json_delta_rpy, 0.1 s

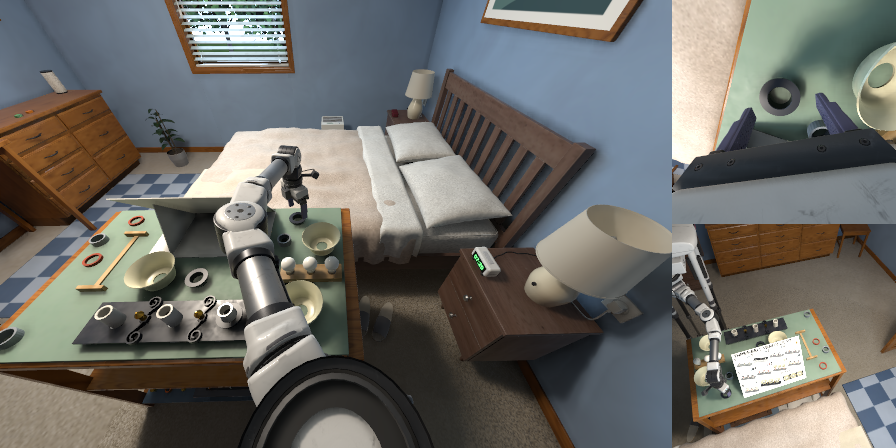R 911 148 81, 0 0 -100, -76 -65 1, 84. Base. Head 0 45. Camera 252 0 658, 71 0 -71, 0 -100 0

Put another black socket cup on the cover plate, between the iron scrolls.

{"arm": {"position": {"x": 0.1, "y": -0.5, "z": -2.0}}}
